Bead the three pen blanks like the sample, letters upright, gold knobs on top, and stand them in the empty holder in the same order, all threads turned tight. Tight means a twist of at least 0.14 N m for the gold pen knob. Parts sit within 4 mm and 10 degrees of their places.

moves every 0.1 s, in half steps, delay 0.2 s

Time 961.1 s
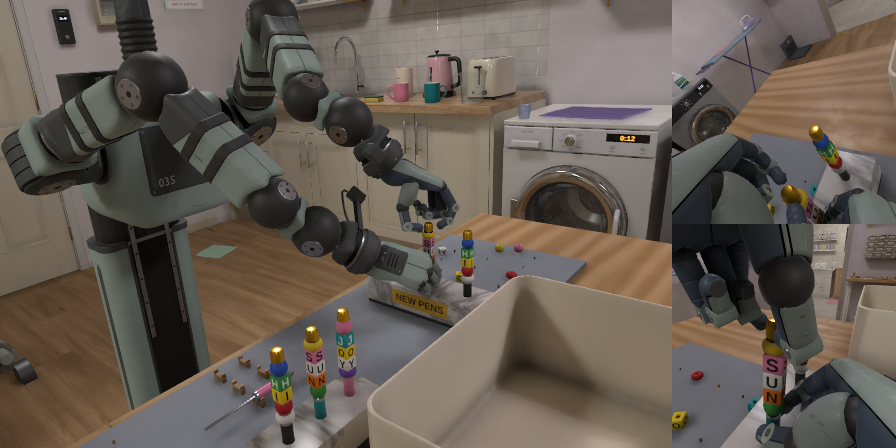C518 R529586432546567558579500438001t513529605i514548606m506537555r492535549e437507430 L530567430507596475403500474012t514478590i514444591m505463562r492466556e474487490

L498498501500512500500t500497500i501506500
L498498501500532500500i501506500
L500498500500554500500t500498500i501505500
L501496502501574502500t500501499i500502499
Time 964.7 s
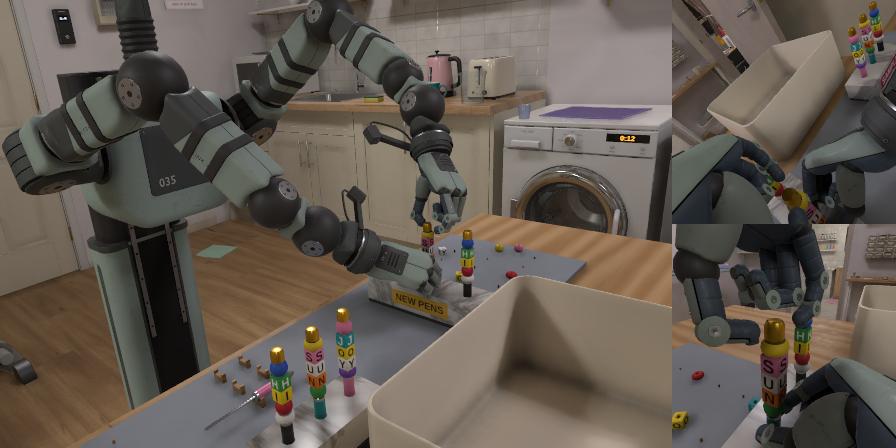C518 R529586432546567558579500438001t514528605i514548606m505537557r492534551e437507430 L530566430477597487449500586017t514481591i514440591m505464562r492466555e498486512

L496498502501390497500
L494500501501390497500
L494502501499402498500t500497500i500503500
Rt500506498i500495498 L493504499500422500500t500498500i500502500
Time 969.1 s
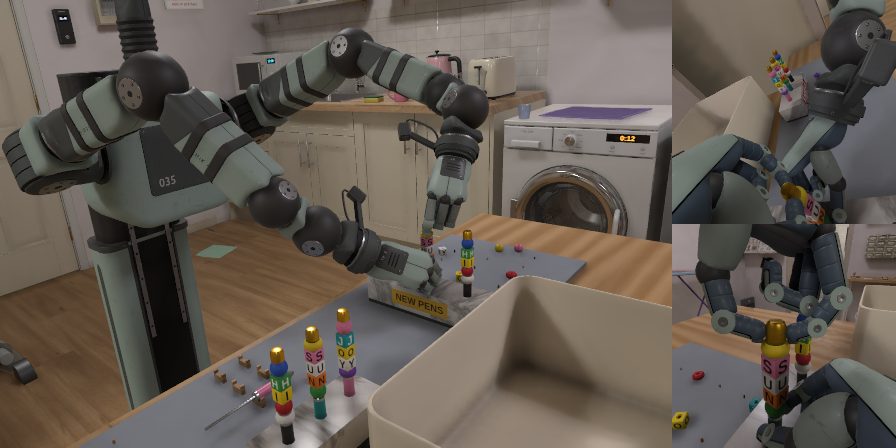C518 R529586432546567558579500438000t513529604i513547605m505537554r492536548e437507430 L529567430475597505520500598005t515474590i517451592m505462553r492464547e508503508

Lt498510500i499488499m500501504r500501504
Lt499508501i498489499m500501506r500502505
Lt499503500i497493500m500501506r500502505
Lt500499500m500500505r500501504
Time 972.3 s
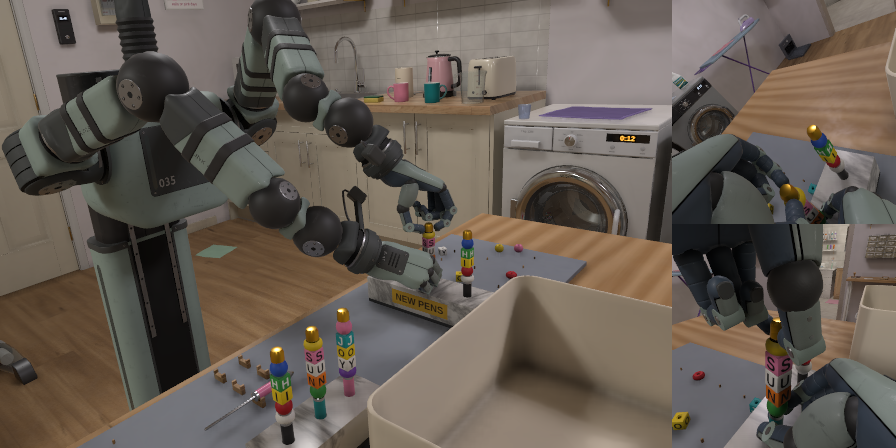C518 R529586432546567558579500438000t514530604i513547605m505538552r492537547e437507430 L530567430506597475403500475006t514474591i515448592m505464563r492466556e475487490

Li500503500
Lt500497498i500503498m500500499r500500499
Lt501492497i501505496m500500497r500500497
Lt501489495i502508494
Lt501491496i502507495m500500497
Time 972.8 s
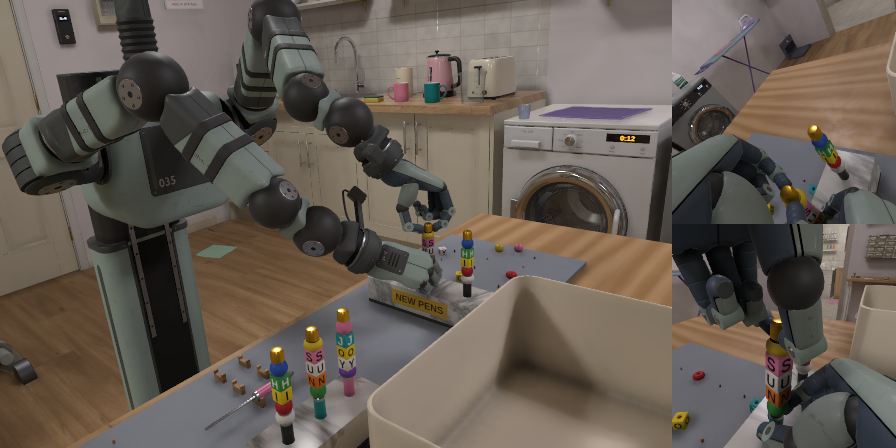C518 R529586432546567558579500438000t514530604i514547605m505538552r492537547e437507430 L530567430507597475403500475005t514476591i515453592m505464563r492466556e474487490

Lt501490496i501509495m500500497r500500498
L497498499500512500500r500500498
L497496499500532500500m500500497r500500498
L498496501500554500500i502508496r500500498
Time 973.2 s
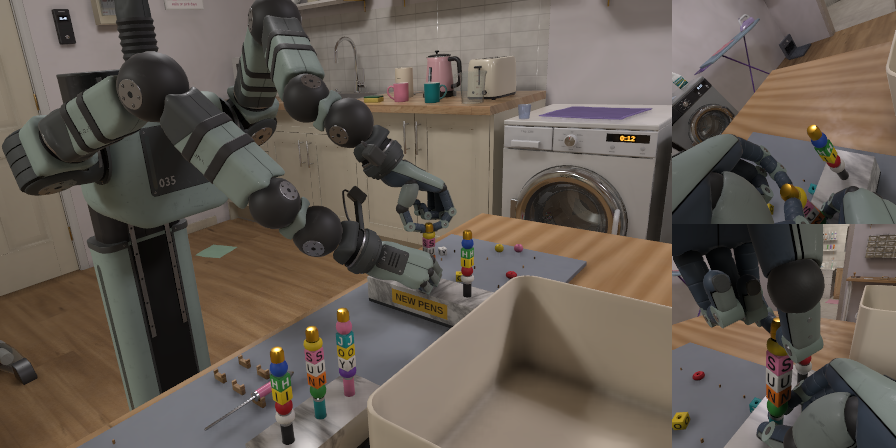C518 R529586432546567558579500438000t514530604i514547605m505538552r492537547e437507430 L530567430506597475403500475003t515474590i516453591m506464559r492466553e475487490

L500496500500574500500
Rt499508497 L499498498500586500500m500500498r500500498
L499498498498588501500
L496498497498588501500
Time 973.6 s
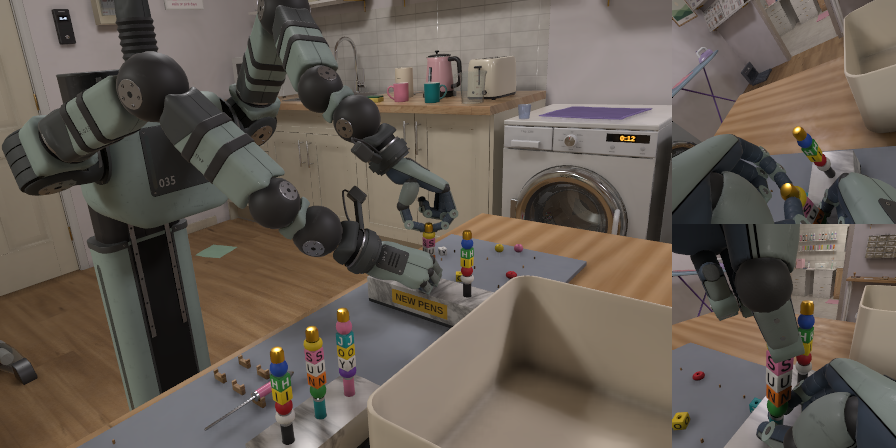C518 R529586432546567558579500438000t514530604i514547605m505538552r492537547e437507430 L530567430497597475401500511002t515473590i517453592m506464556r492466550e480482498

L496498497498590501500i500509495m500499498r500499498
L496498495500590500500
L496498495500590500500
L494498496498590501500
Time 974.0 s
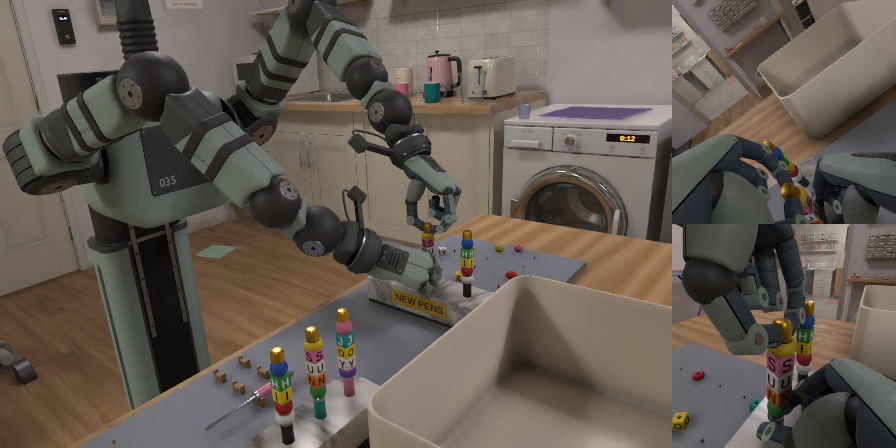C518 R529586432546567558579500438000t514530604i514546605m505538552r492537547e437507430 L530567430482597481427500569002t515473590i518453592m506463554r492466549e493482510

L494498496499590503500r500499499
L494498496500582500500
L494498496500566500500i498510494
L493498499498546501500t501496498i499506497
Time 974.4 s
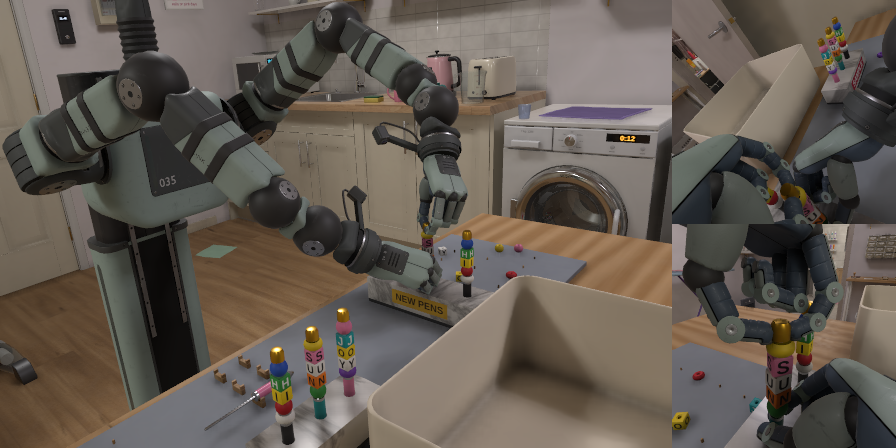C518 R529586432546567558579500438000t514530604i514546605m505538552r492537547e437507430 L529567430474597496485500599003t515473590i519453592m506463553r492465547e504493512

Lt500499500i499500500r500501501
L494498501500504500500t500501500i497498500
Li499498500
Lt500501500
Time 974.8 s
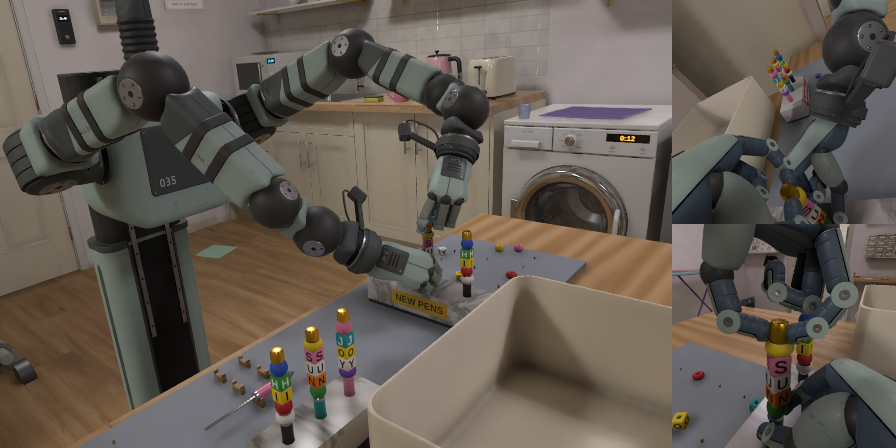C518 R529587432546567558579500438000t514530604i514546605m505538552r492537547e437507430 L529567430475597505520500598003t515473590i520454592m506463553r492464547e508503508

Lt500501500i500498500
Lt500505500i500493499m500501502r500500502
Lt499509500i497489499m500500505r500501504
Li496490499m500501506r500501505
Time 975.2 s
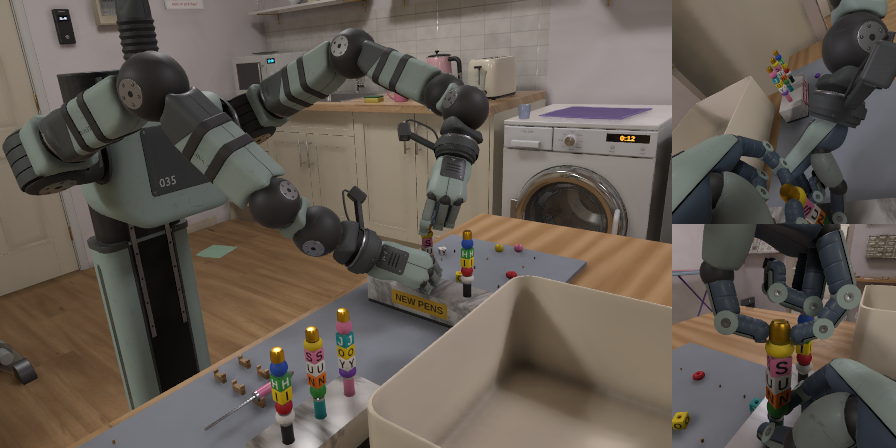C518 R529586432546567558579500438000t514530604i514546605m505538552r492537547e437507430 L529567430475597505519500598006t514475590i519451592m506463553r492465548e508503508

Lt500503500i497494500m500501506r500501505
Lt500499500i498498500m500500505r500500504
Li498500500
hold
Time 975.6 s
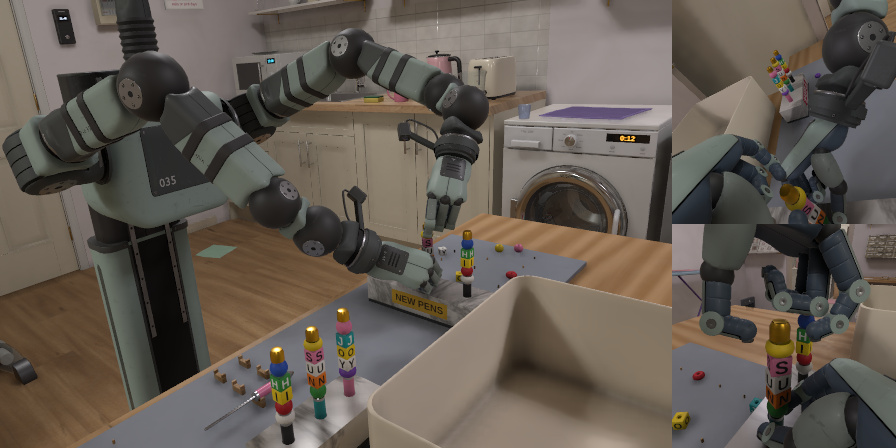C518 R529586432546567558579500438000t514530604i514546605m505538552r492537547e437507430 L529567430475597505519500598018t514483590i516440591m506464560r492467553e508503508

Lr500500501
L496496502500488500500
L498494501500466500500
L496494502500438500500
Rt498509497 L496494502501412497500
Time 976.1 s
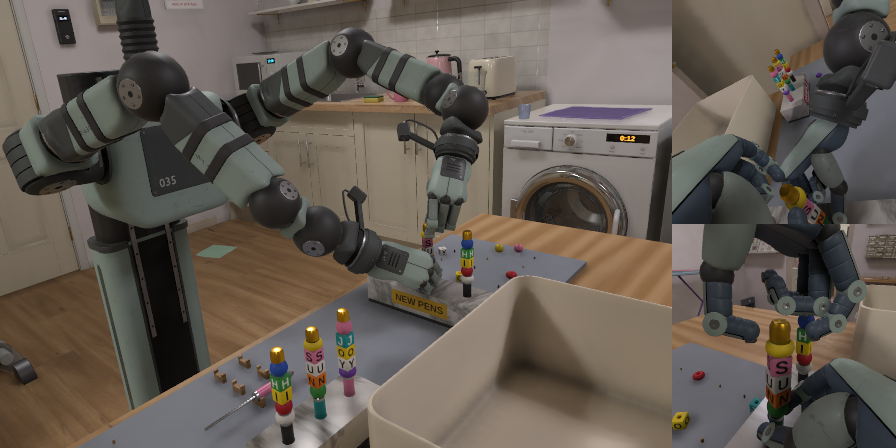C518 R529587432546567558579500438000t514530604i514546605m505538552r492537547e437507430 L529567430474597504516500599017t514481590i514440591m506463562r492466555e508502509

L497496504501396497500
L498498505501392497500
L498498505501392497500
L497498504501390497500
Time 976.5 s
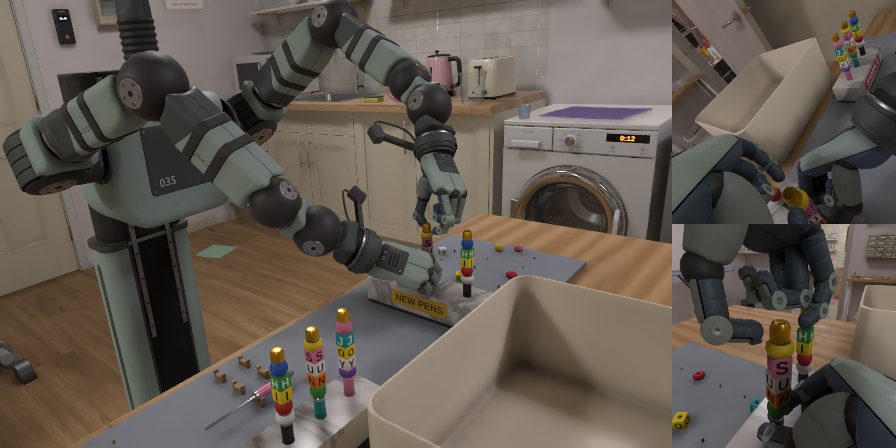C518 R529586432546567558579500438000t513530604i514546605m505538552r492537547e437507430 L529566430476597489458500591017t514481590i514440591m506463562r492466555e499487512

L495498503501390497500
L494500501501390497500
L493502499499402498500t500497500i500503500
L492504497500422500500i500503499
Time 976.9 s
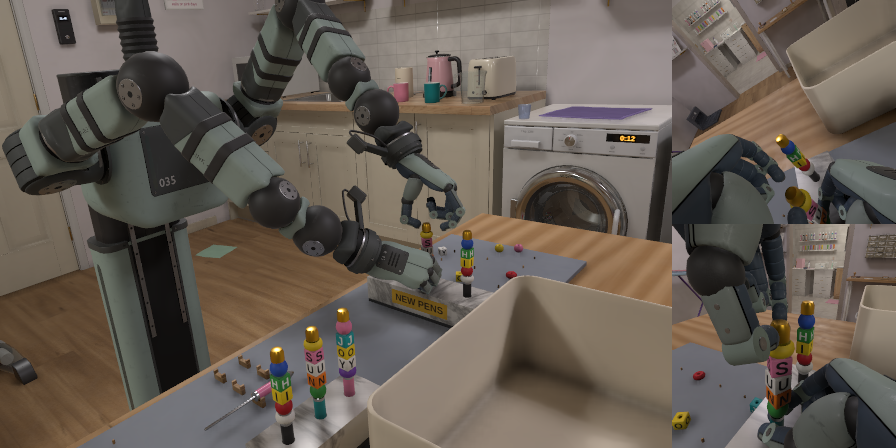C518 R529586432546567558579500438000t513530604i514546605m505538552r492537547e437507430 L530566431491597476406500533017t514481590i514440591m506463562r492466555e484480503

L493504499500450500500t500499500i500501500
L494502501500478500500i500501500
Lt501497499i501504499m500500499r500500499
Lt500499500i500501500m500500501r499500500
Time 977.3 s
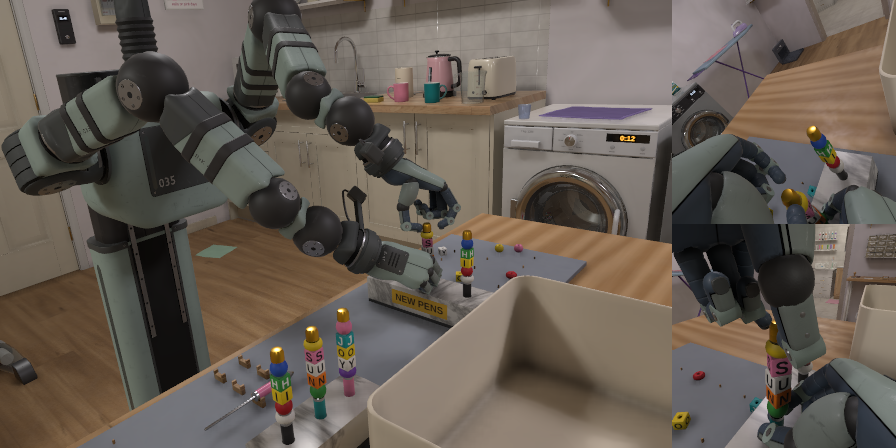C518 R529586432546567559579500438000t513530604i514546605m505538552r492537547e438507430 L530567430506596474403500477013t514479590i514443591m506463562r492466555e474486491

L497500499t500497499i500503499m499500500r500500499
Rt500504499i501496499 Lt500499500i500501500
Rt499500500i500499500 Lt500501500i500499500r501500500
Rt500499500i500501500 Lt500503501i500496501r500500501
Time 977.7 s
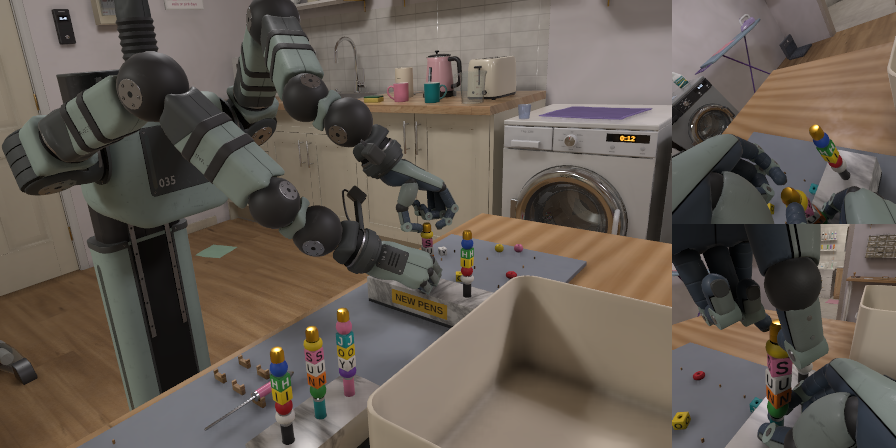C518 R529586432546567558579500438000t513530604i514546605m505538552r492537547e437507430 L530567430507596474403500474011t514478590i514444591m505463562r491466555e474487490

R496498497 Lt500504501i499496501
Rt500499499i500501499
hold
Rt499496500i499505500
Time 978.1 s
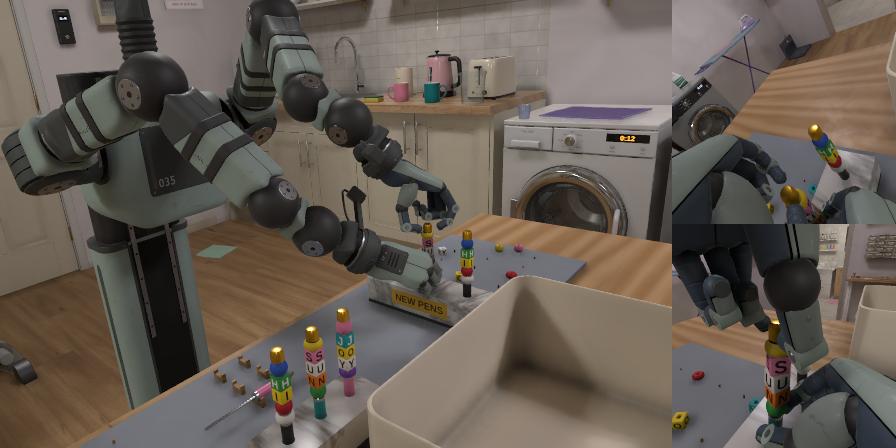C518 R529586432546567558579500438002t514528604i514548606m505538552r492537547e437507430 L530567430507596475403500474014t514479590i515442591m505463562r492466555e474487490

Rt499491500i499511500m500500502r500499504
Rt499488500i499513500m500499503
Rt500493500i500508500m500499505r500499504
Rt500498500i500503500m500498507r500499504
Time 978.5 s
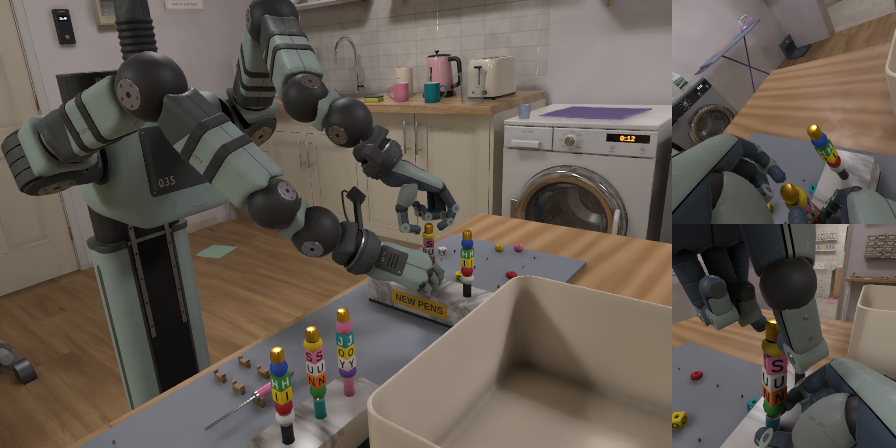C518 R529586431546567558579500438009t513524604i513553605m505538553r492536548e437507430 L530567430507597475403500475016t514481591i514441592m505463562r492466555e474487490

Rm500499506r500499504
Rm500500505r500499503
Rr500499502
hold
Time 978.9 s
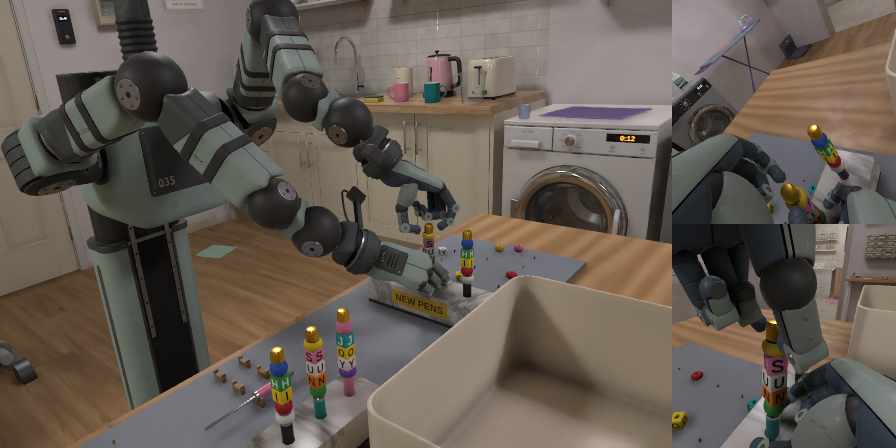C518 R529586431546567558579500438018t513518604i513561605m505536560r492535553e437507430 L530567430507597475403500475016t514481591i514441592m505463562r492466555e474487490

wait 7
L499498503
hold
hold
hold
L500498500500522500500
L502496499500546500500
L503496501500568500500
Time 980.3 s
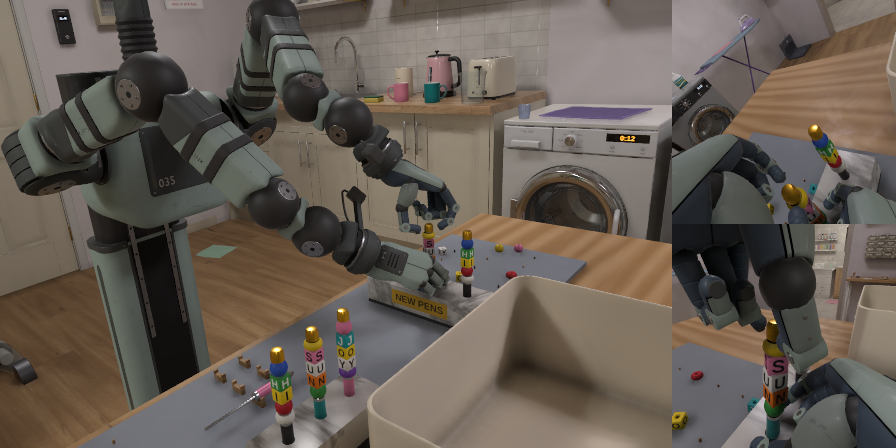C518 R529586431546567558579500438018t513518604i513561605m505537562r492534555e437507430 L530567430507597475403500475016t514481591i514441592m505463562r492466555e474487490

L503496501500580500500
L502498499500586500500
L499498498499588503500
L499498498499590503500
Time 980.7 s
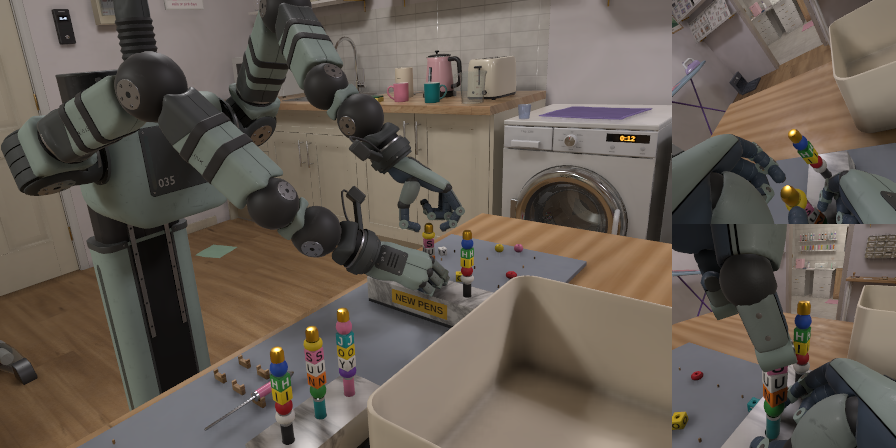C518 R529586432546567558579500438018t513518604i513561605m505537562r492534555e437507430 L530566430495597475402500520016t514481591i514441592m505463562r492466555e481481500

L499498498498588501500
L499500498498588501500
L499498498498588501500
L497498499500590500500
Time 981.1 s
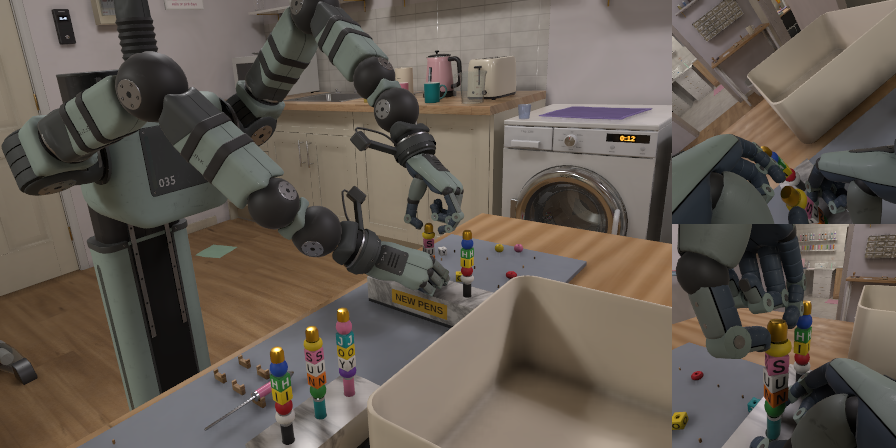C518 R529586432546567558579500438018t513518604i513561605m505537562r492534555e437507430 L530566429481597483434500575016t514481591i514441592m505463562r492466555e494483511

L496500497500586500500
L495502498500574500500
L496502500500558500500
L496498500501532502500
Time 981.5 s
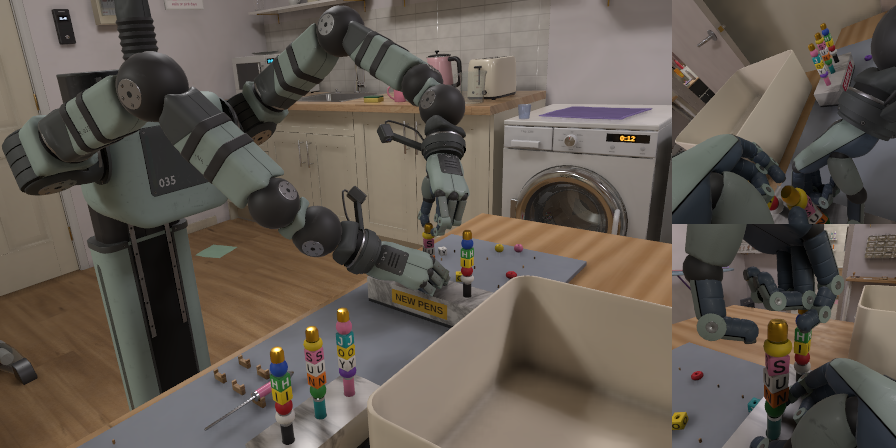C518 R529586432546567558579500438018t513518604i513561605m505537562r492534555e437507430 L530566429475597498492500600016t514481591i514441592m505463562r492466556e504495511

L496498502
L495498503500502500500
hold
hold
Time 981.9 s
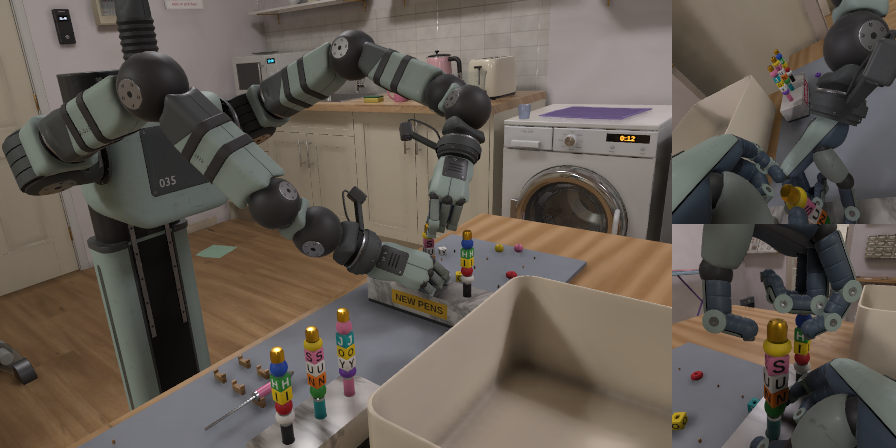C518 R529587432546567558579500438018t513518604i513561605m505537562r492534555e437507430 L530567429475597505519500598016t514481591i514441592m505463562r492466556e508504508

hold
hold
L496498500
L495498498
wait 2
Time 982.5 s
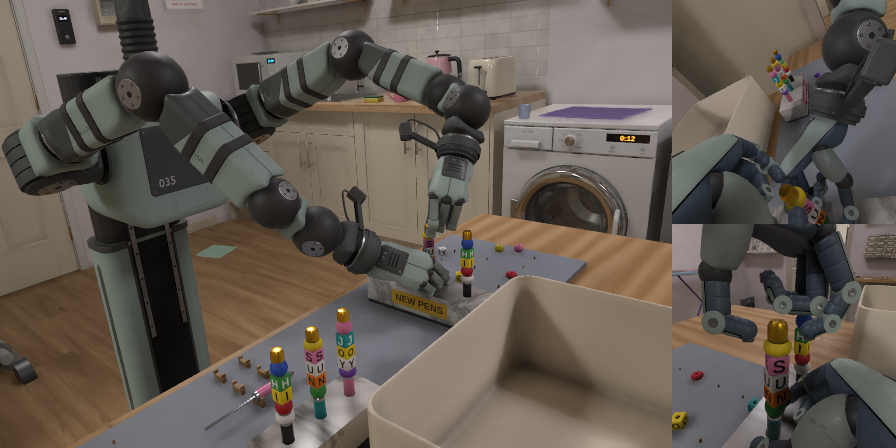C518 R529586432546567558579500438018t513518604i513561605m505537562r492534555e437507430 L530567429475597505520500598016t514481591i514441592m505463562r492466556e508503508

hold
R488494488 L497498504500484500500t500499500i500501500
R478492477 L497498504500466500500t500496499i501503499m501500500r500500499
R474488475 L495496504499452498500t500498500i500501500r500499500
